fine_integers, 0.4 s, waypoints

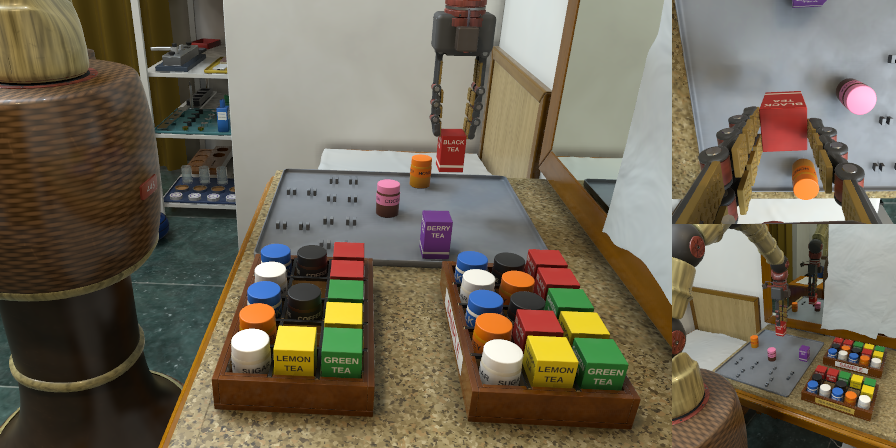R 719 100 177, 1 1 -100, -99 -13 -1, 41. Base. Camera 658 -889 459, -12 89 -44, 99 15 2
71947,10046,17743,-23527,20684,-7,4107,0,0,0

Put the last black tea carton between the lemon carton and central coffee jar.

66205,-4338,17737,-23479,20816,-95,3917,-11,15,3
